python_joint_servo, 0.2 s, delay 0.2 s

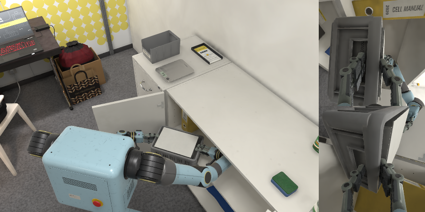R joints 34 32 35 95 -82 -32, 545 -380 578, 38 81 -44, 1 47 88, 30. L joints 35 -12 36 82 -59 -30, 576 -97 579, 33 -93 -18, -2 -20 98, 30. Torso joints 274. Camera -480 -465 1987, 67 22 -71, 26 -96 -4
right.servo_j([0.599, 0.550, 0.608, 1.660, -1.437, -0.558])
right.gripper.move(0.030)
left.servo_j([0.615, -0.204, 0.621, 1.437, -1.025, -0.518])
left.gripper.move(0.030)
torso.move(0.274)

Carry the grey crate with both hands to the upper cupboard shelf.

right.servo_j([0.609, 0.548, 0.585, 1.653, -1.440, -0.562])
right.gripper.move(0.000)
left.servo_j([0.616, -0.203, 0.619, 1.434, -1.022, -0.525])
left.gripper.move(0.044)
